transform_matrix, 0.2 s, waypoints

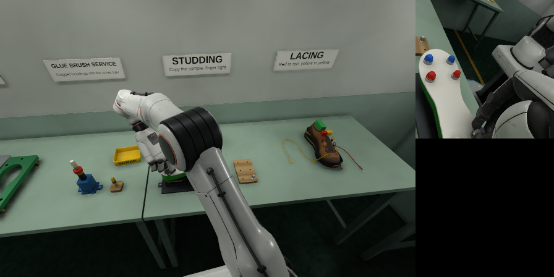R 555 186 146, 1 -1 -100, -84 -55 0, 3, tips 21 52 176, 34 76 178, 8 76 178, -14 61 79, -31 59 72. Base. Camera 24 139 761, 73 -17 -67, -22 -97 0
matrix: 0.547 -0.837 0.010 0.555 -0.837 -0.547 -0.012 0.186 0.016 -0.002 -1.000 0.146; gripper: 0.003; thumb: 0.021 0.052 0.176; index: 0.034 0.076 0.178; middle: 0.008 0.076 0.178; ring: -0.014 0.061 0.079; little: -0.031 0.059 0.072
base: 0.000 0.000 0.000

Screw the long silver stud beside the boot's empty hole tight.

matrix: 0.122 -0.993 -0.001 0.555 -0.993 -0.122 -0.001 0.185 0.001 0.001 -1.000 0.147; gripper: 0.000; thumb: 0.023 0.062 0.173; index: 0.032 0.070 0.176; middle: 0.009 0.072 0.176; ring: -0.015 0.061 0.079; little: -0.030 0.059 0.073
